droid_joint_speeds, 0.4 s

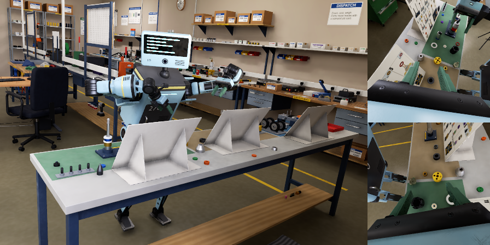R joints 139 65 -96 119 -45 66 -50, 411 -168 1050, -10 68 -73, 99 15 0, 84. L joints 138 51 -81 100 -53 72 -27, 506 145 1153, 11 -68 -73, -99 -16 1, 48. Torso joints 376. Base. Camera 1842 -1185 1438, -75 61 -25, 61 79 9

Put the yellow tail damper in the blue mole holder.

[0.00, 0.00, 0.00, 0.00, 0.00, 0.00, 0.00, 0.24, 0.00, 0.00, 0.00, 0.00, 0.00, 0.00, 0.00, 0.57, 0.000, 0.086, 0.160, -0.004]
